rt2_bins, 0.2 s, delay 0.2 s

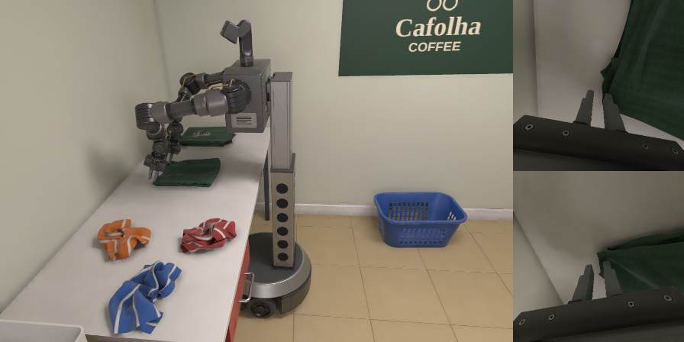R 577 -104 838, 37 0 -93, -93 0 -37, 18. L 576 115 839, 37 0 -93, -93 0 -37, 18. Base. Camera -257 1680 1723, 15 -88 -46, -99 -15 -4

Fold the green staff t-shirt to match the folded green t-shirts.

0 128 128 128 128 128 128 214 128 128 128 128 128 128 213 128 128 128
